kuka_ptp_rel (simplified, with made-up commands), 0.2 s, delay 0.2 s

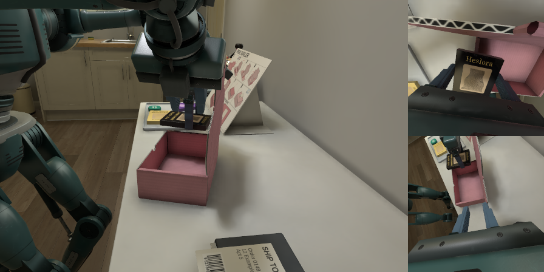R joints 101 42 -100 58 137 -83 -75, 579 -224 1056, -3 64 -77, 100 0 -3, 30. L joints 97 19 -107 76 100 -78 50, 532 87 920, -1 1 -100, -9 -100 -1, 88. Torso joints 383. Base. Camera 667 -641 1179, -13 91 -39, 99 16 3

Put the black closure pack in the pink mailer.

R: PTP_REL {A1 0.07, A2 -0.09, A3 -0.02, A4 0.08, A5 -0.05, A6 0.06, A7 0.17}
L: PTP_REL {A1 -0.80, A2 -2.84, A3 0.68, A4 -3.12, A5 -0.17, A6 -0.42, A7 0.15}
L: GRIP(85.6)
